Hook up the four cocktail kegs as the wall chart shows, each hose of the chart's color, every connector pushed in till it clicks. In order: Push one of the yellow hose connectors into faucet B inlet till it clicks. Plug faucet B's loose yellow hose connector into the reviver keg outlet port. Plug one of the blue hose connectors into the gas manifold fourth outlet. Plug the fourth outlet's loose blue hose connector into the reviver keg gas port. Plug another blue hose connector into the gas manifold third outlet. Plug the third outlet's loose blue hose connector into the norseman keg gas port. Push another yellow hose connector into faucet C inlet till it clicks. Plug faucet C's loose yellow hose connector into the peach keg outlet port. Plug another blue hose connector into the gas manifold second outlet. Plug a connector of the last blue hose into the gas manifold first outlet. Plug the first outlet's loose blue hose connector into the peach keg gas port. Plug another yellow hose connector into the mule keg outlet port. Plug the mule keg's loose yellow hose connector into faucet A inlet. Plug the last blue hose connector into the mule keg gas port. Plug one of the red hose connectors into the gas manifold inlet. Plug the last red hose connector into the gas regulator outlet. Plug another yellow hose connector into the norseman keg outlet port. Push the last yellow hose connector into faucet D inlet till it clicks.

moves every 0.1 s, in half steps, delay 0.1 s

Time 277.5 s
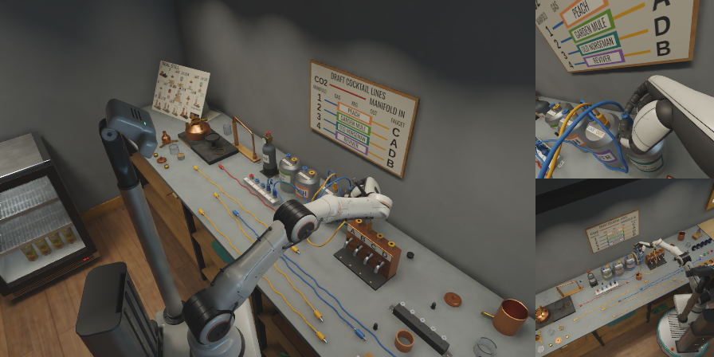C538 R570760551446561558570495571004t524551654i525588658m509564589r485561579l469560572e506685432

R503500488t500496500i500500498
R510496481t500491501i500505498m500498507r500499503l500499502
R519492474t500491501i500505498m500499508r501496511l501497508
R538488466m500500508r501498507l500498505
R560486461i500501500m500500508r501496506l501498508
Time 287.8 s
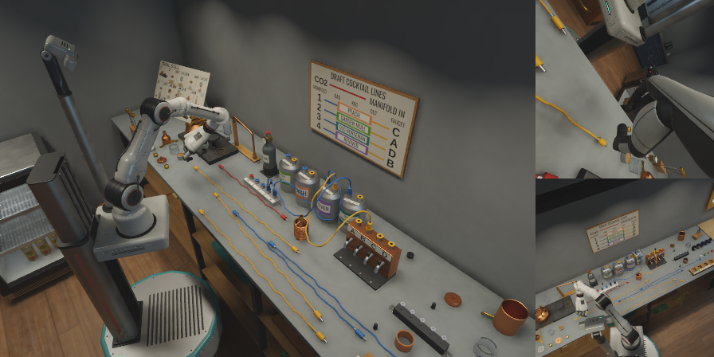C538 R378776657471589535423500436018t524539655i524595656m509562605r486557594l470556584e369667585

B487530500
B489526500
B490521500
B493515499
B496510500
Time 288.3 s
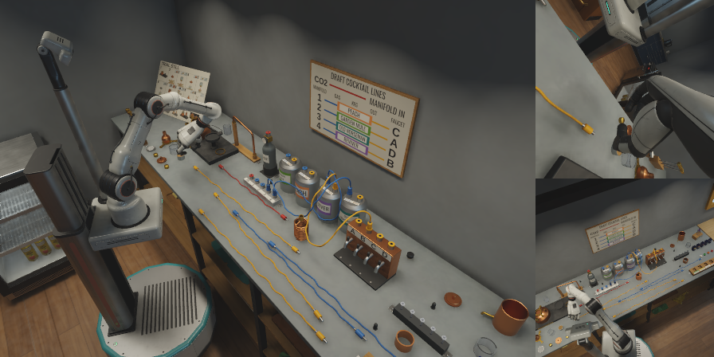C538 R368776670471589535423500436018t524539655i524595656m509562605r486557594l470556584e361667596

hold
hold
hold
hold
hold
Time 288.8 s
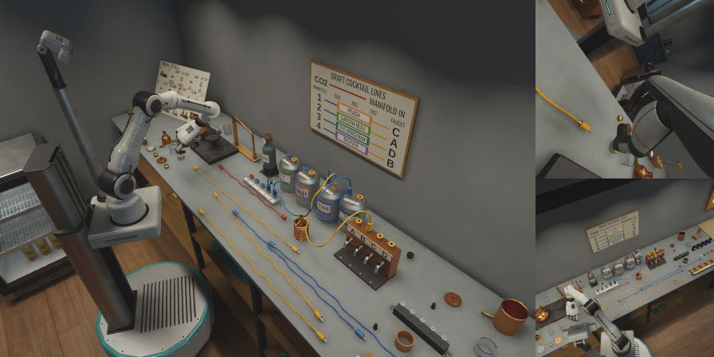C538 R367776671471589535423500436018t524539655i524595656m509562605r486557594l470556584e360667597

R503514506
R508532513
R511546523
R513550527500498500500
R510552519
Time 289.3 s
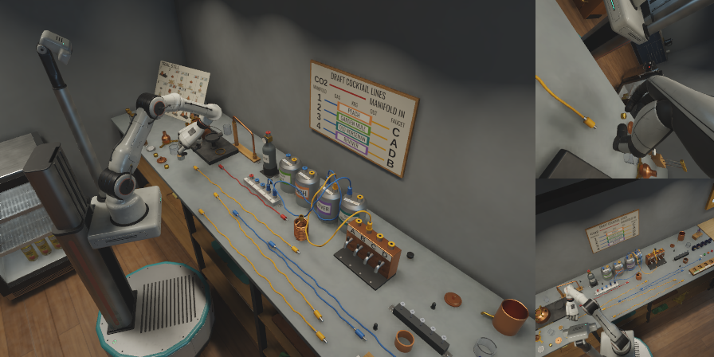C538 R369784676470589534423499436018t524539655i524595656m509562605r486557594l470556584e363675603

R507550509
R502542502
R500532498
R500516498
hold
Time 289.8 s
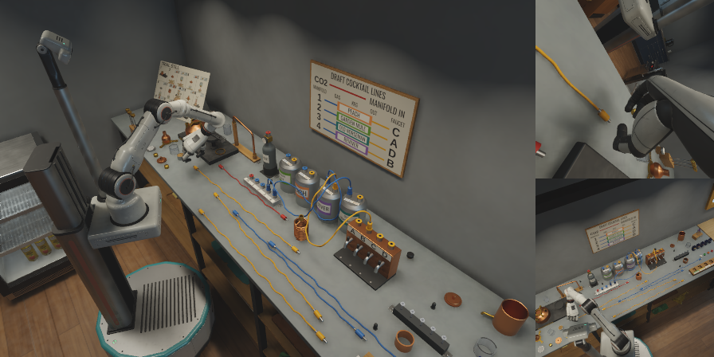C538 R371795678470589534424499435018t524539655i524595656m509562605r486557594l470556584e366681607

R500498498
hold
R500502496502500500500
R501514492513502507500t500503499i500497499m500500499r500500499l500500499
R502528486522502518500t500501500i500499500m499500500r501500500l500499500
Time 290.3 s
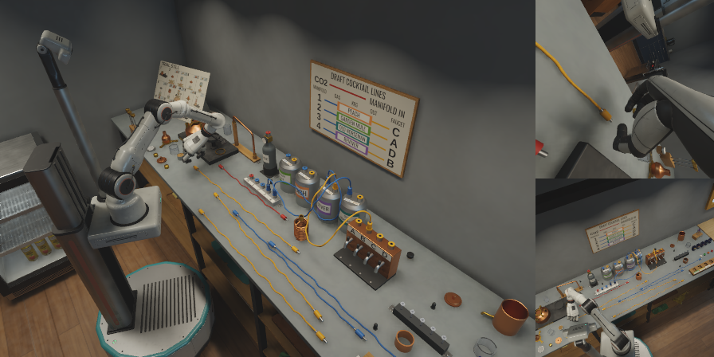C538 R371797678469587537423500436017t525540654i524594656m509562605r486557594l470556584e367681606

R506538483527500521500t500504499i500496499m500500499r500500498l500500499
R506544485524500519500t500499501i500500501m500500501r500500501l501500501
R501542490517500512500r500500501
R499536494509500505500r500500501
R500528496t500499500
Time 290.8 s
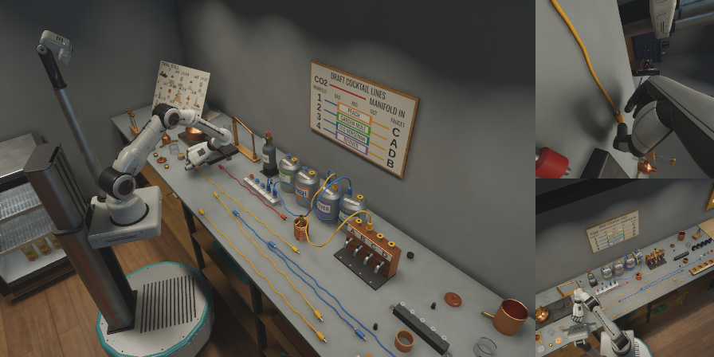C538 R371808676457574552423500436016t524540655i524593657m509562605r486557594l470555585e374687605

R500520498
R498512498
hold
hold
R498504498t501505500i501495500
R500502498
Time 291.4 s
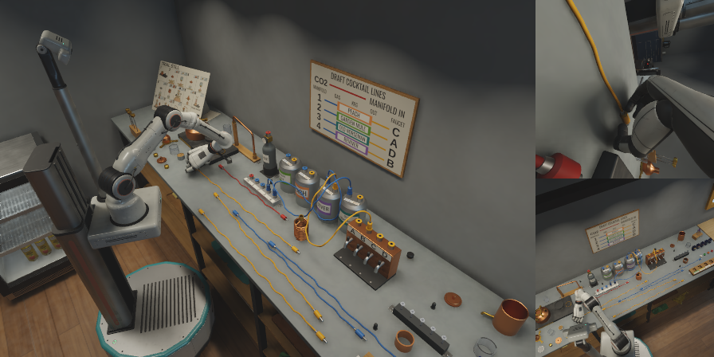C538 R371810676457574552423500436015t524541654i524593656m509562605r486557594l470555585e375689606

hold
R500500498i500495500
Rt500501500
Rt500502500i501495500
Rt500503500i501495500
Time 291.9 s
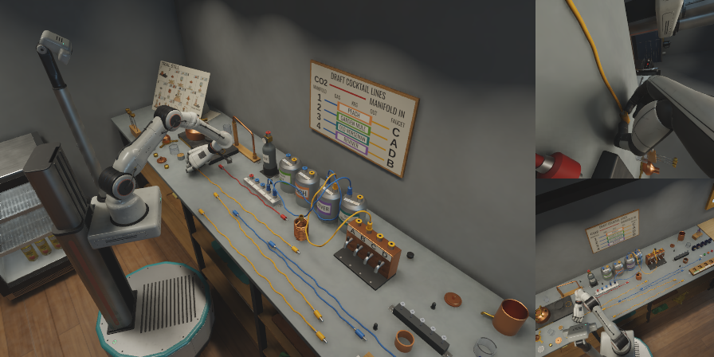C538 R371810676457574552423500436008t524546654i525587656m509562605r486557594l470555585e375689606

Rt500503500
Rt500503500i500495500
Rt500502499i500497499r500500499l500500499
Rt501511495i502488494m500500496r500501496l500500497
Rt503520490i504480489m500499495r500500496l501500496
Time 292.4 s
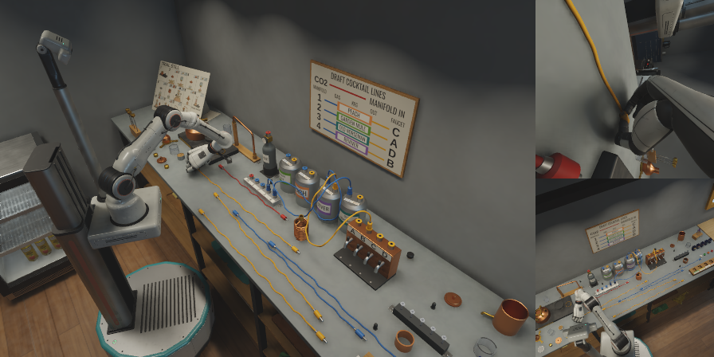C538 R371810676457574552423501436003t524549654i525584656m509562604r486557593l470556584e375689606

Rt503522489i504478488m500500495r500500496l501501496
Rt503523488i505477487m500500495r500500496l501501496
R500502496m500500496r500500496l501501496
Rm500500496r500501496l500501497
Rt504523488m500500496r500501496l500501497
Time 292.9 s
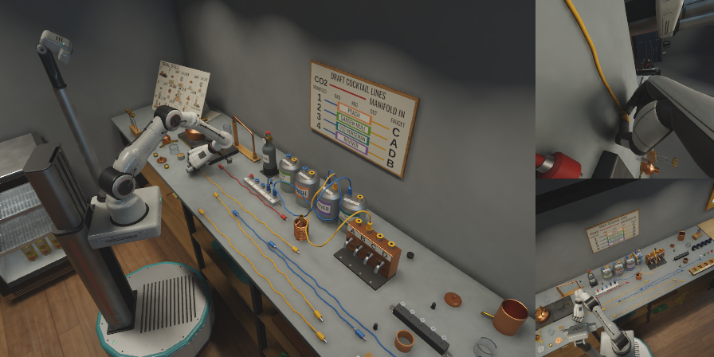C538 R371810676457574552423501436002t524549654i525584656m509561596r486557586l470557577e375689606

R498498498m500500496r499501496l500501497
R498478498m500500496r499501496l500501497
R498454498
R498438498t503521489i504479488m500501497r500502498l500501498
R498434498500498498500t503517492i504482491m500502498r500502498l500501498
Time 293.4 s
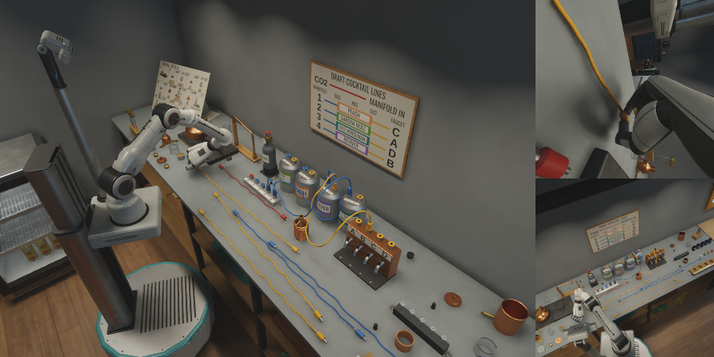C538 R371802676458574552423501436002t524550654i528583657m509562590r486559581l469559573e373684604

R496428498500498496500i501483491m500502498
R496422500501498494500t504517492i499481489r499502499
R496418500501498492500t505520490i502479487
R496416500501496492500t504522488i500477485
R496406500503496492500t505522489
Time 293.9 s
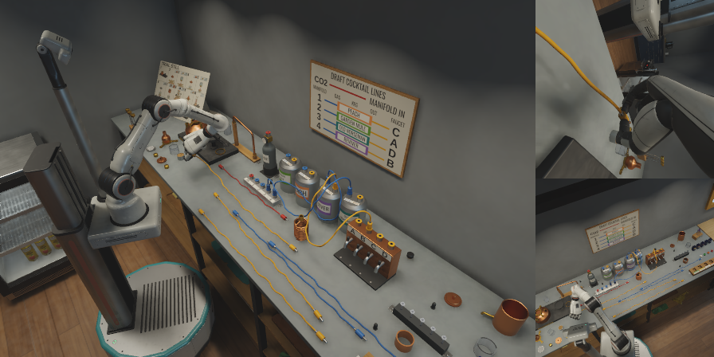C538 R371781676462576552425507435003t523549654i526583657m509564588r485561579l469560572e366670597

R494402501503496490500t506524488
R494398501503496488500
R494394503503496488500
R494392501503496488500
R494390501503494488500
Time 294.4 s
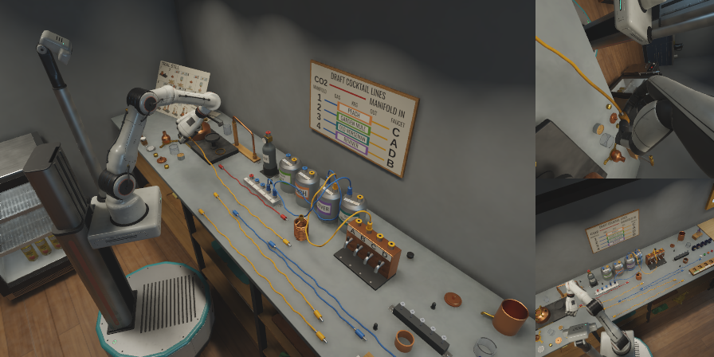C538 R371754677469578554428518433003t524549654i527583657m509564588r485561579l469560572e356658587

R496390498502494486500
R500392496500496486500
R505392489500494484500
R508392483500494482500
R513398474500494482500
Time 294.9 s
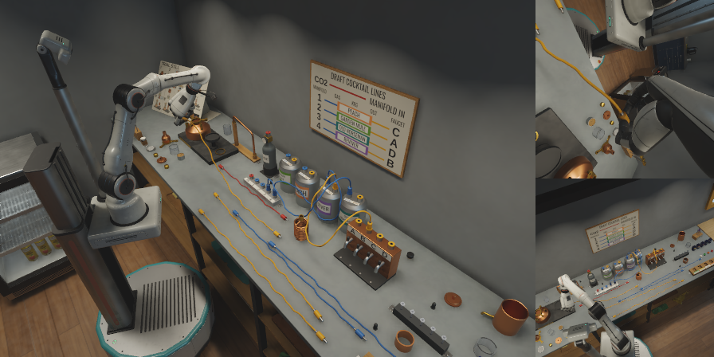C538 R372724675479582554435529430003t524549654i527583657m509564588r485561579l469560572e348650579

R520402466500492480500
R529406454497490476500
R532416446497492474500
R539424439495492474500
R545432433493490475500
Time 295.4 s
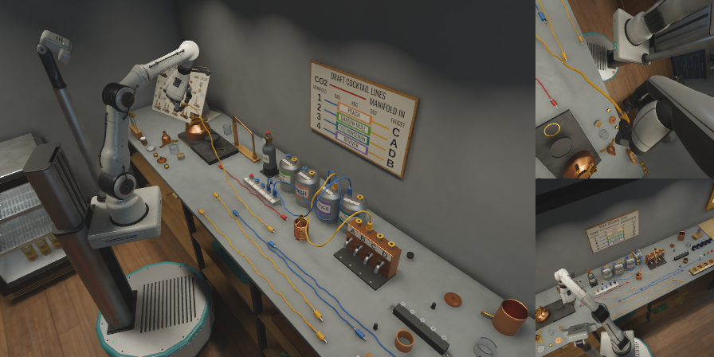C538 R381700662493585552449542425003t524549654i527583657m509564588r485561579l469560572e343646570

R548442428493490473500
R552450422493492473500
R551458420491492473500
R555460417491492473500
R557464417491492475500
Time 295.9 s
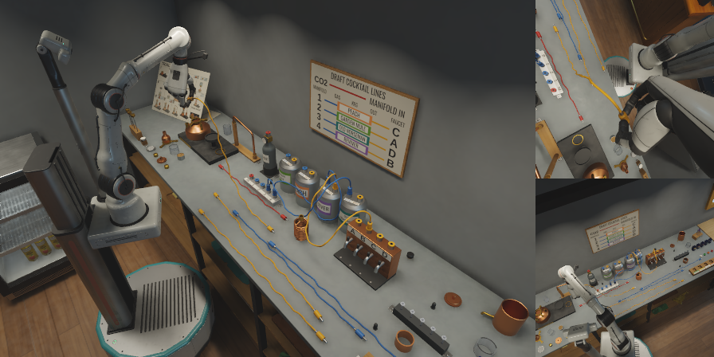C538 R396686642509587548467548419003t524549654i527583657m509564588r485561579l469560572e337642559

R559468417489492475500
R561474417487492475500
R561480419487494477500
R565484416487494477500
R567488416488494479500
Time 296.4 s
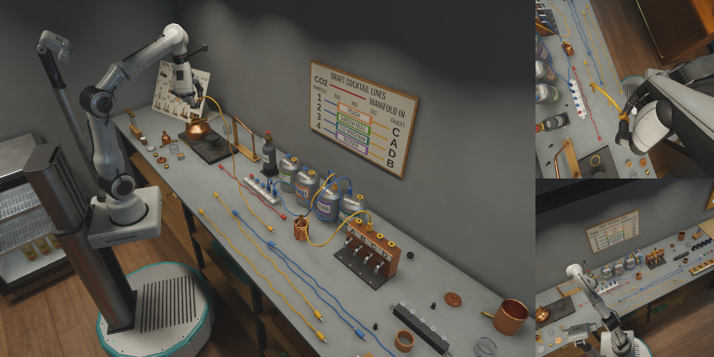C538 R413679620524587542484547413003t524549655i527583657m509564588r485561579l469560572e332640550

R569494416486496481500
R571500418484496482500
R571506420484496484500
R572510422484498486500t506524487
R576514421485498488500
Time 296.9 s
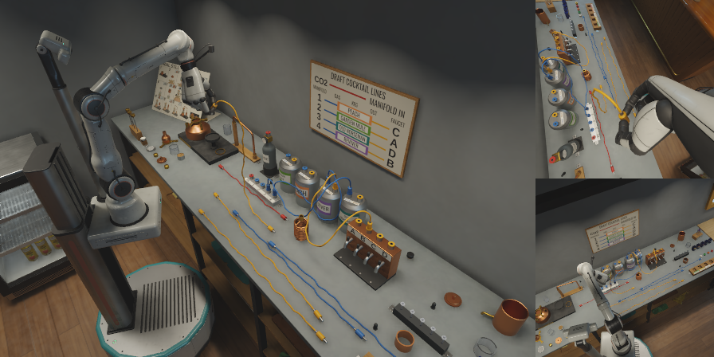C538 R433680598535587534494538408003t524549655i527583657m509564588r485561579l469560572e329640546

R576518423485498488500
R574524423485500488500
R572526425483500490500
R574526425483500490500
R576526425483500490500
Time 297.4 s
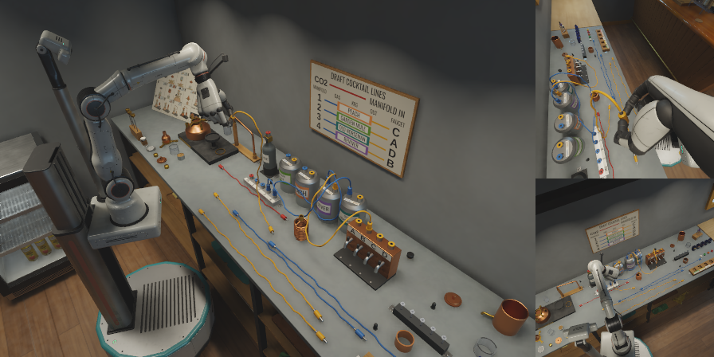C538 R453686578542588523499526403003t527548655i527582656m509564588r485561579l469560572e332640547

R576526425485500490500
R572526427485500490500
R572526425485500488500
R571528432485500488500
R555532466489500491500
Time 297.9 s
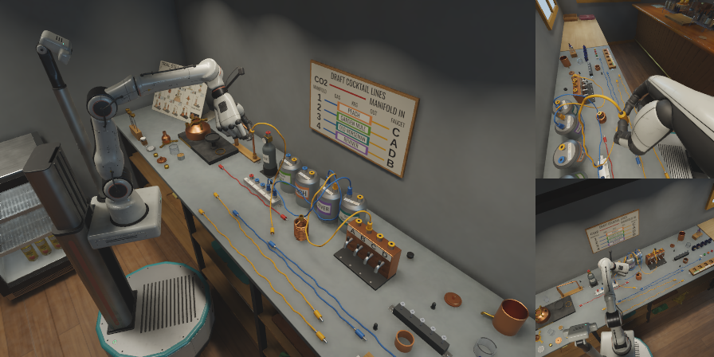C538 R473692558549586512502513401003t527548655i527582656m509564588r485561579l469560572e339641548

R538540502493500493500i503479487
R537550526495500491500
R542560534497498490500
R548570537497496488500t503522488i502480488
R551574539496496486500t503524487i502478487
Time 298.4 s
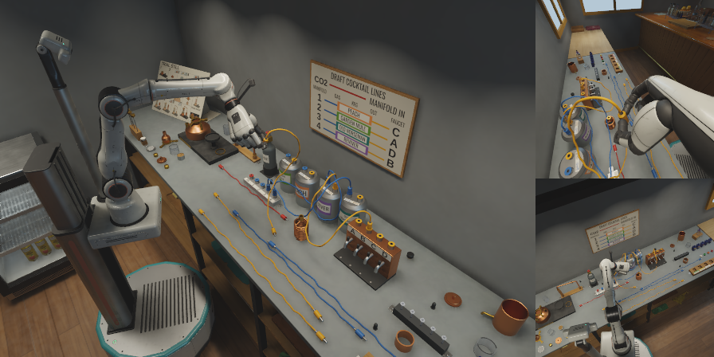C538 R486706564555583509504509400003t527548655i526582656m509564588r485561579l469560572e348643552

R551578545498496486500i505479488
R553578542498496486500
R551576541496496486500
R551578543496496486500
R551574543496496486500
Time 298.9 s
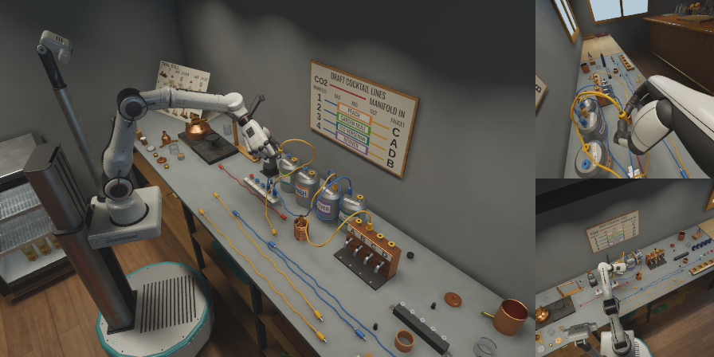C538 R500727576564576509508505400003t528549655i526582656m509564588r485561579l469560572e363650561

R553576542498496486500
R551574539498496486500
R548568537496496486500
R542560534497496490500
R537550528499496492500
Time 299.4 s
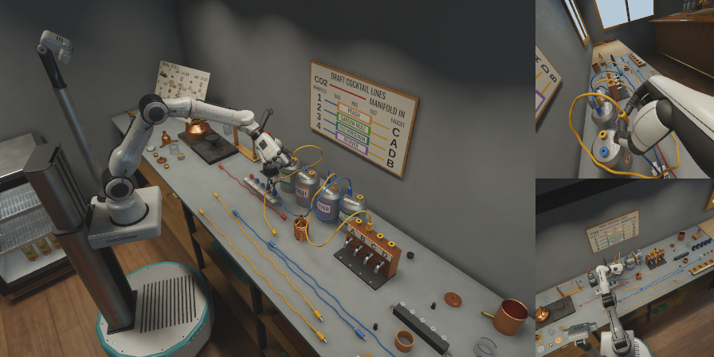C538 R514746587572569509511500401003t528549655i526582656m509564588r485561579l469560572e377661570

R531540523
R524528517t501525487
R513514507500500498500
R502504500
Rt501523487i504480488
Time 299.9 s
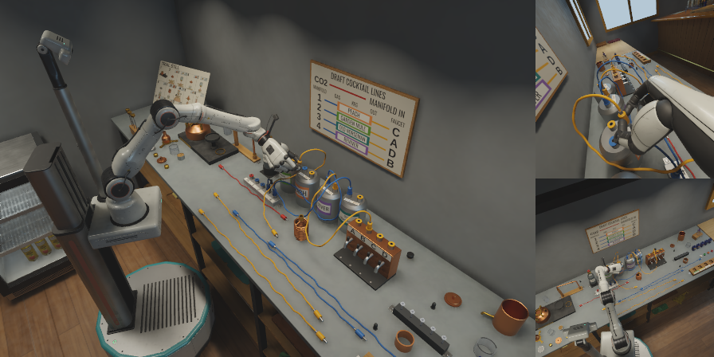C538 R520752591574567509512500401003t527549655i526582656m509564588r485561579l469560572e383668574

Rt500519490i503484491m500501499r500501499
Rt499514493i502488494m500501498r500501498l500501499
Rt500511494i500490495
Ri502490495m500500501
Rt501511495r500500501l501499501
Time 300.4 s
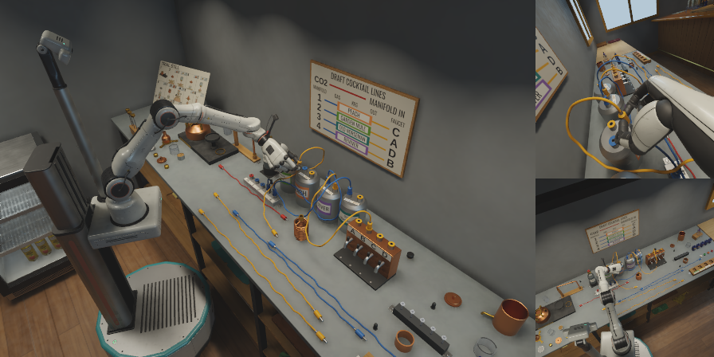C538 R520752591574567509512500401004t525549654i525583657m509565587r485562578l468561571e383668574

hold
R497484494500498500500
R492450487498494498500
R488420481496490498500
R485408477494488501500t502513494i502488494m500499501
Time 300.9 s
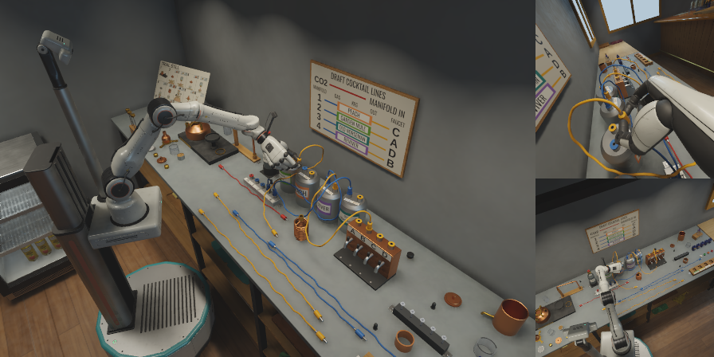C538 R519743589574566511517498401004t525549654i526583657m509565588r486562579l468560572e378662570

R487412477494488501500t503516492i503486492
R487412477494490501500t503519491i504483491
R485414476494488501500t503521489i504481489
R485412472494486499500t503523488i503479487
R480410464494486499500t503519490i500480488
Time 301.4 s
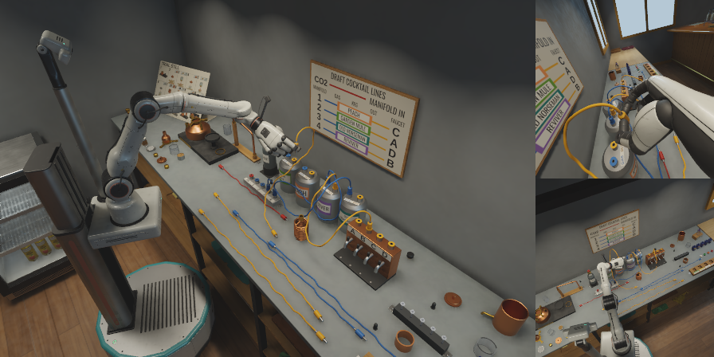C538 R516719583572568516528492404002t523550653i529583657m509564589r486562579l468560572e367652562

R477414460494484499500t505521489i501478486
R477414454492482497500t505523488i505477486
R477416452492482497500
R474416449492480499500
R472416447490480499500
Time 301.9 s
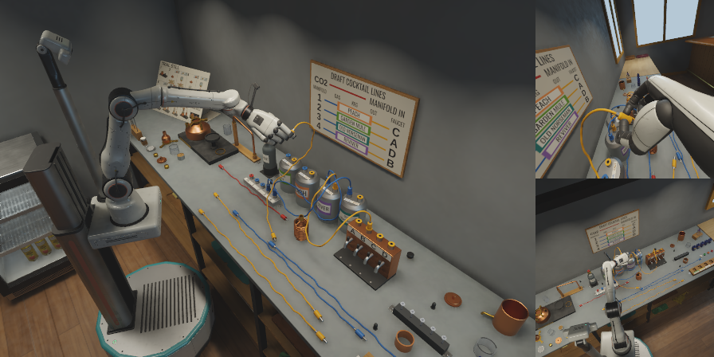C538 R510697572569568523544485412002t524550654i526582656m509564589r486562579l468560572e351644551

R472418445490480497500
R474418445492478497500
R474420445492478497500
R474422449490480497500
R475426455490482497500
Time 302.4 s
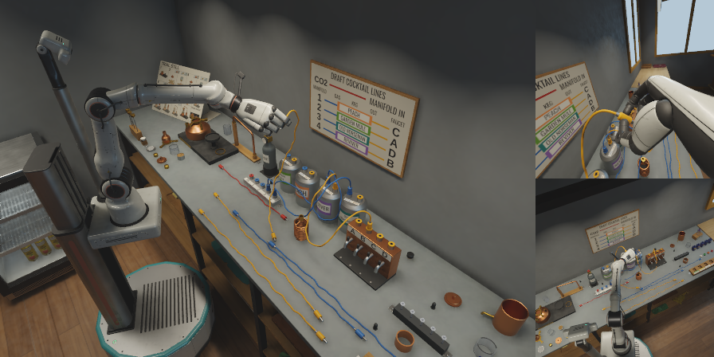C538 R503675558566569531561476424001t524550654i526582656m509564589r486562579l468560572e336640545

R477426456492482497500
R479430458491480495500
R481432460491480495500
R484434464491482495500
R484436468491484495500
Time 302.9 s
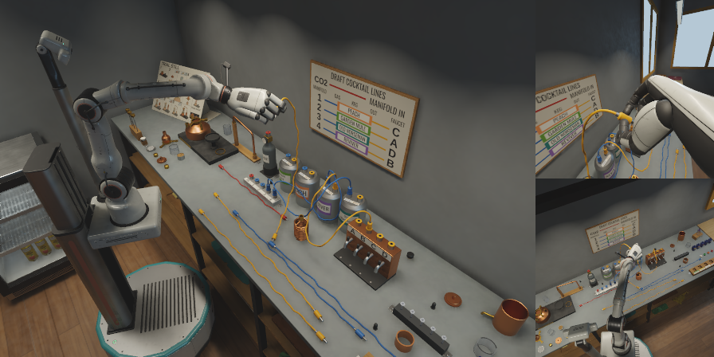C538 R498657547562569536572468438001t524550654i526582656m509564589r486562579l468560572e330640543

R485436472491484493500
R487438475493484493500
R487442477496486496500
R490446479496488498500
R490446483496490496500
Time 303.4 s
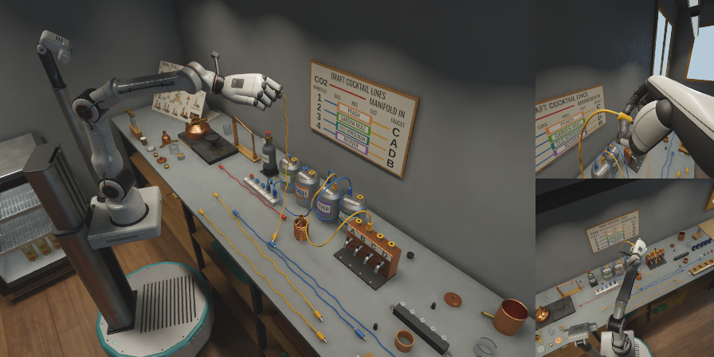C538 R495640541560569540578461451001t524550654i526582656m509564589r486562579l468560572e331640542

R490450487496492498500
R491452491498494500500
R491454493498494500500
R491456495
R491454495500496500500
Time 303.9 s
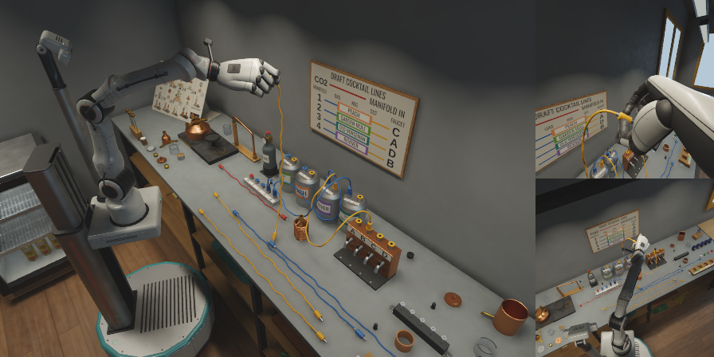C538 R493628538558570542581460456001t524550654i526582656m509564589r486562579l468560572e336640541

R491452495500496500500
R493454495500494502500
R494462497
R496480496500498500500
hold
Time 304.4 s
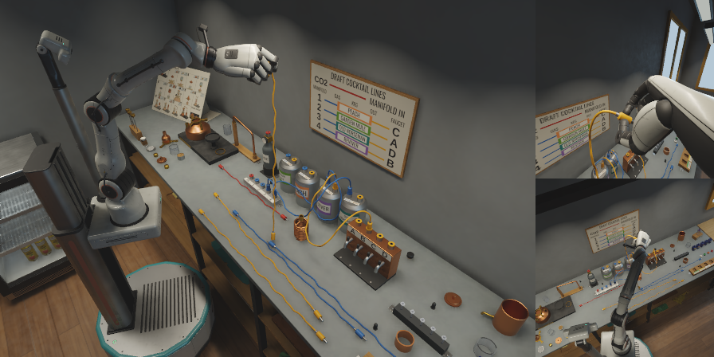C538 R492618537555571543583461460001t524550654i526582656m509564589r486562579l468560572e342641539

hold
hold
R498498500
hold
hold
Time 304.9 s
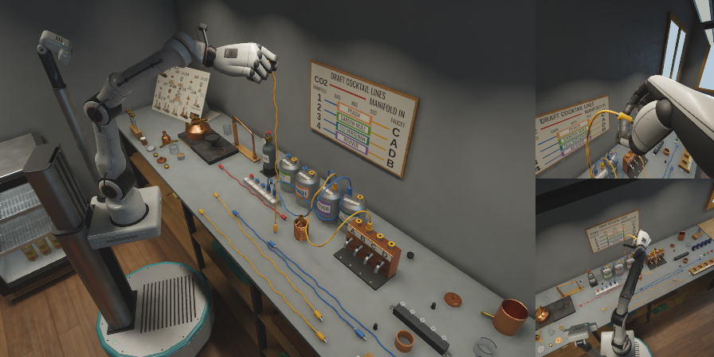C538 R492618537555571543583460460001t524550654i526582656m509564589r486562579l468560572e342641539

hold
hold
hold
hold
hold
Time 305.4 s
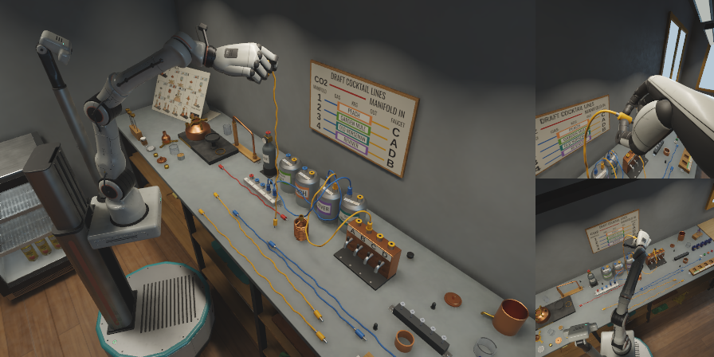C538 R492618537555571543583460460001t524550654i526582656m509564589r486562579l468560572e342641539

Rt505522489i505478486
hold
hold
hold
hold
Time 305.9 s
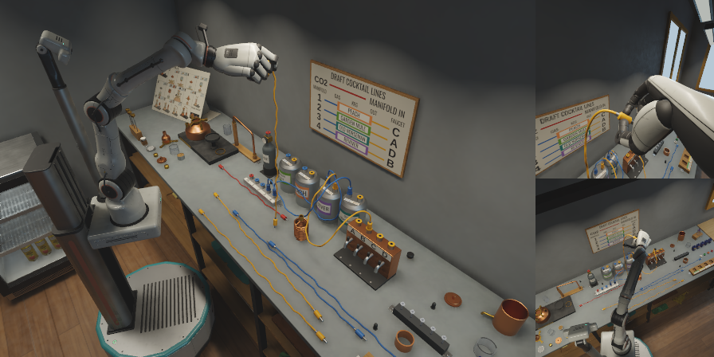C538 R492618537555571543583460460002t525550654i526582656m509564589r486562579l468560572e342641539

hold
hold
hold
hold
hold
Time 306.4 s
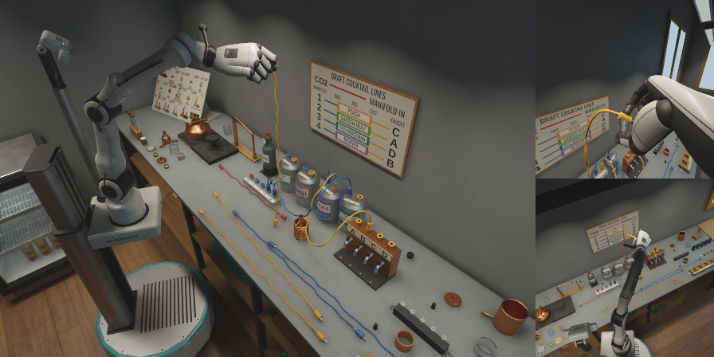C538 R492618537555571543583460460002t525550654i526582656m509564589r486562579l468560572e342641539

R483494476498510500500
R470490451494520503500
R461486442494524503500
R463488442494526503500
R466490445494528503500
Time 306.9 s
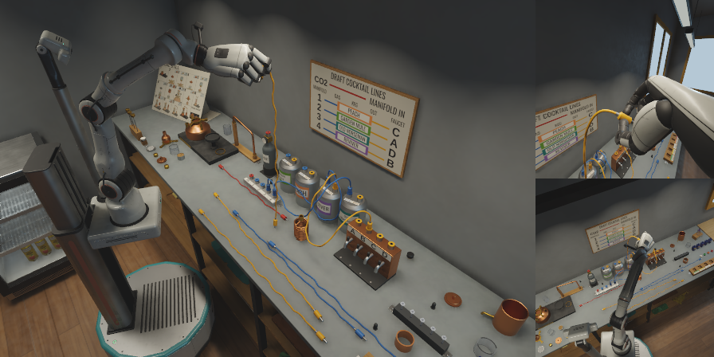C538 R486616525560573531576460448002t525550654i526582656m509564589r486562579l468560572e336640540

R464490448494530505500
R459492456497532506500
R454496465499536510500
R452498481503538512500
R453502495505538511500
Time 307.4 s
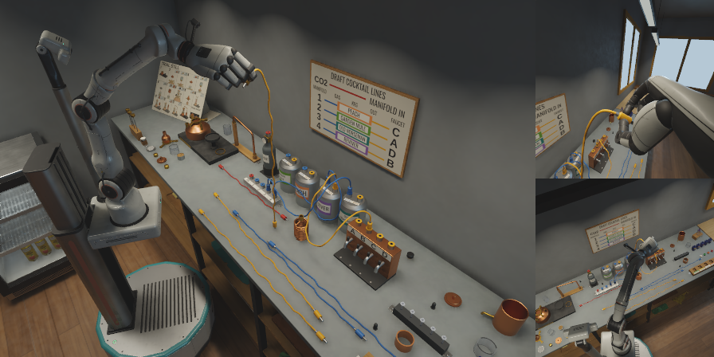C538 R475615513562577512559464428002t525550654i526582656m509564589r486562579l468560572e330640542

R451514514508536513500
R447524528508532513500
R444532540510526513500
R445538548510522513500
R448546554511518513500
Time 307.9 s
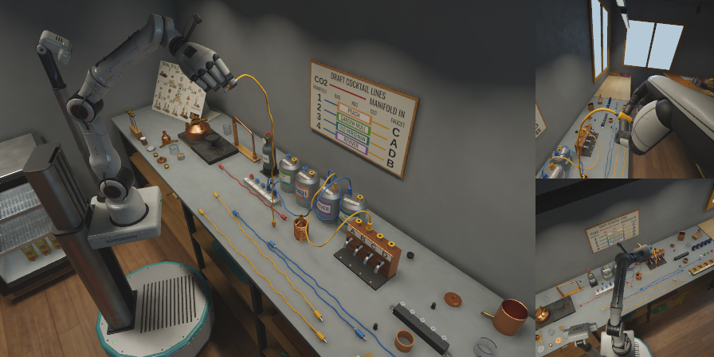C538 R461623521556583502539475411002t525550654i526582656m509564589r486562579l468560572e323640543

R448550560511516513500
R449550562511514513500
R451554564511510511500t503522489
R453558562513508511500
R453560564513508513500
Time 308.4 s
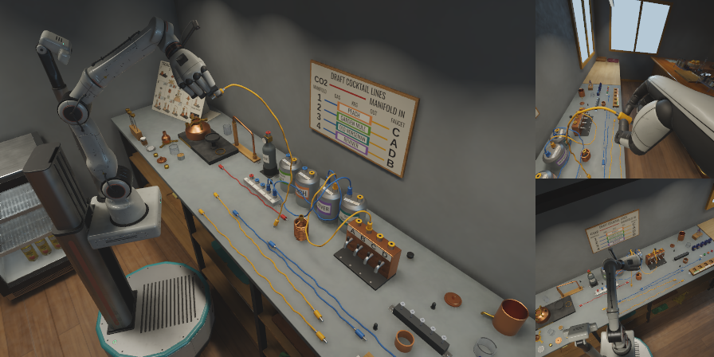C538 R447637537550586503529487405002t525550654i526582656m509564589r486562579l468560572e314640540

R453562566513508513500
R453566568515506512500
R453570568515504512500
R453570570515504510500
R453570570515504510500
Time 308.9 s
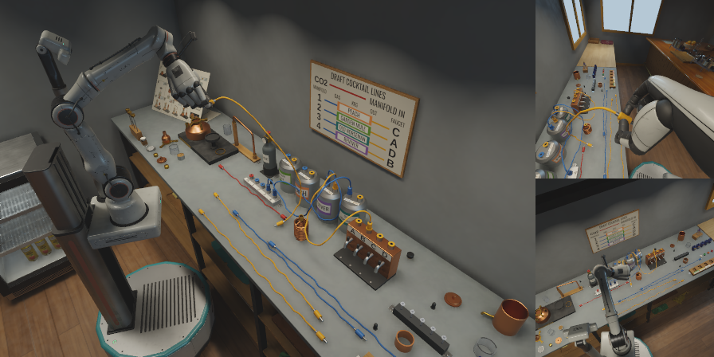C538 R434655555544589510523500403002t525550654i526582656m509564589r486562579l468560572e310641535

R453570570515502510500
R455570569513504511500
R455570569511504511500
R454574572511506511500
R455572569511506509500
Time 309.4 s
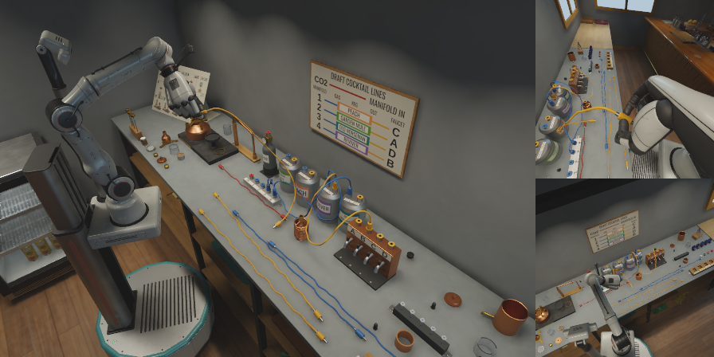C538 R421674574539591517517511402002t525550654i526582656m509564589r486562579l468560572e310642530

R456572571509506509500
R456572573507508509500
R456574573507508509500
R456574573507508509500
R456572571505508509500
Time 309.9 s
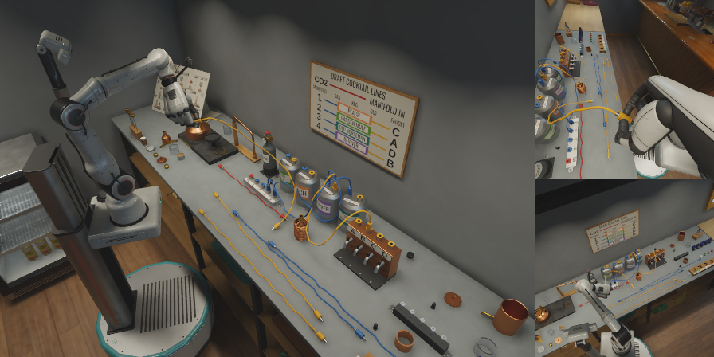C538 R409694594535592519508517402002t525550654i526582656m509564589r486562579l468560572e317641532

R456574573503508510500
R458572573503508508500
R456572571505510508500
R457572569505510508500
R456574571503508508500
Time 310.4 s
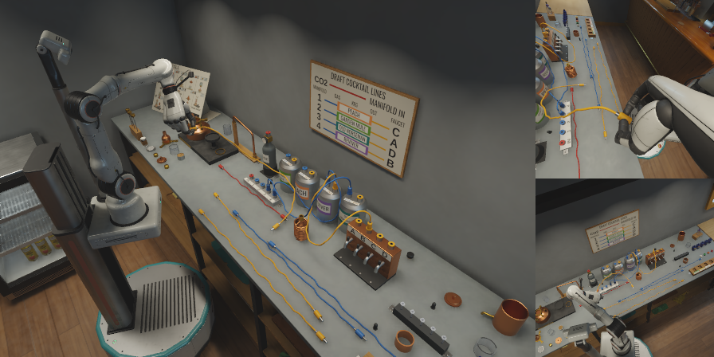C538 R397714613532593517497519402002t525550654i526582656m509564589r486562579l468560572e326640544

R458572571503508508500
R455574569503508510500
R455572569503508510500
R455574569503508510500
R455574569503508510500
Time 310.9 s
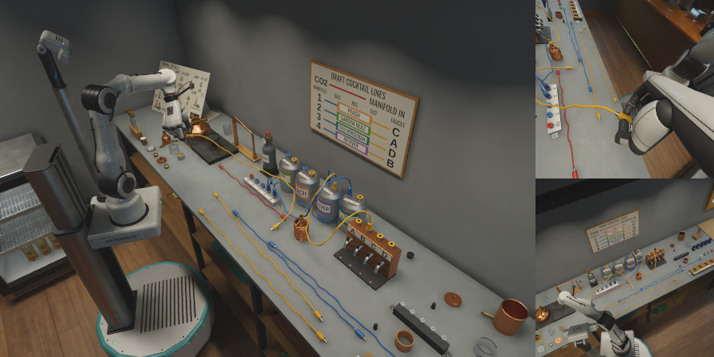C538 R385734632528595514487518402002t525550654i526582656m509564589r486562579l468560572e333642562

R457574567501506510500
R457574567501506510500
R455576567501508510500t502521490i505478486
R457576567501508508500
R459574565501506510500
